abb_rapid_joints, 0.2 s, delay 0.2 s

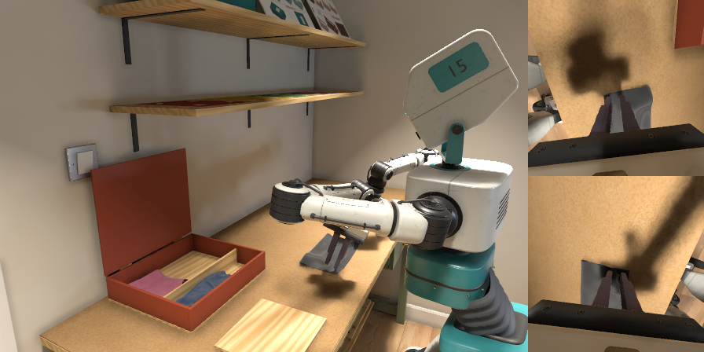R joints 91 50 -91 132 76 -79 -19, 400 -136 35, 28 14 -95, -93 -18 -30, 19. L joints 100 37 -99 139 75 -84 23, 352 110 36, 32 -3 -95, 93 19 31, 19. Torso joints 253. Base. Camera -179 1092 596, 62 -75 -25, -77 -63 -1
T_ROB_R: MoveAbsJ [91.1,50.3,-90.6,131.9,75.5,-79.1,-18.8], vmax, fine, tool0;
T_ROB_R: g_MoveTo 18.9;
T_ROB_L: MoveAbsJ [100.4,37.2,-98.9,138.7,75.0,-84.2,23.4], vmax, fine, tool0;
T_ROB_L: g_MoveTo 19.0;
Set_torso [253.2];
Set_base [0.0,0.0,0.0];

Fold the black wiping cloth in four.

T_ROB_R: MoveAbsJ [93.5,50.3,-88.3,131.4,81.1,-81.4,-19.7], vmax, fine, tool0;
T_ROB_L: MoveAbsJ [103.5,37.7,-96.5,138.1,81.6,-84.2,21.3], vmax, fine, tool0;
Set_base [0.0,0.1,0.0];
